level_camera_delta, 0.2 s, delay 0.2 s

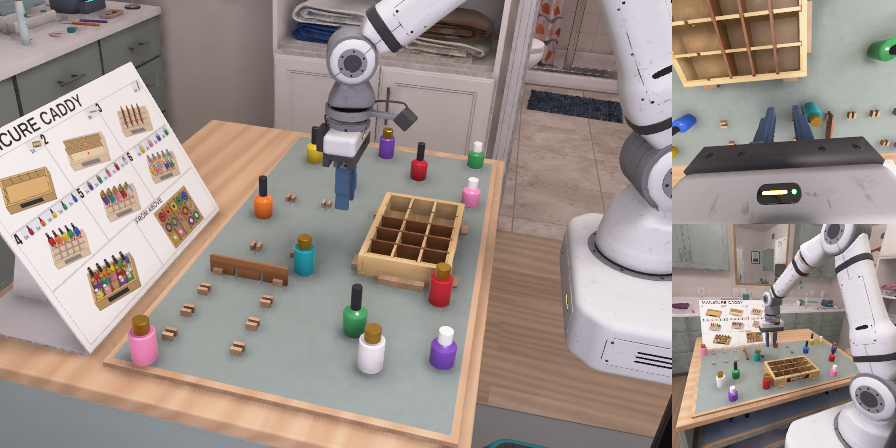R 34 479 921, 1 100 0, -26 0 -97, 24. Base. Camera 601, 2 50 87, 100 -4 0

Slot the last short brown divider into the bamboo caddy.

R410517457500500500500 B500500500
